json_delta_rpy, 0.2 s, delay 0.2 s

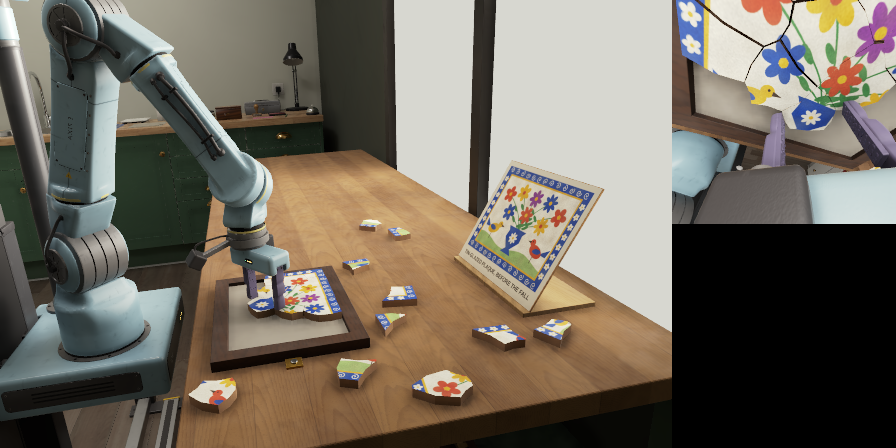R 356 -146 36, 0 0 -100, 60 -80 0, 58. Base. Camera 358 -933 397, 18 94 -30, 98 -20 -5

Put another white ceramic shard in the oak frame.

{"arm": {"position": {"x": -3.4, "y": -19.6, "z": 15.3}, "rotation": {"roll": 0.1, "pitch": 0.1, "yaw": -8.5}, "grip": 0.85}}
